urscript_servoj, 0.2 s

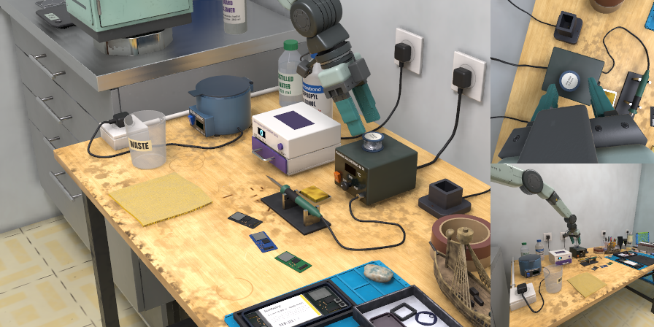R joints -10 85 8 41 2 28 -20, 727 157 138, 41 21 -89, 46 -89 0, 55. Camera 1819 -719 794, -77 43 -47, 51 86 -4
servoj([-0.1674, 1.4816, 0.1404, 0.7210, 0.0263, 0.4875, -0.3482])
rq_move(106)

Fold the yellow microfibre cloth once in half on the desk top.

servoj([-0.1331, 1.3522, 0.1003, 0.9354, 0.0374, 0.4837, -0.2882])
rq_move(128)
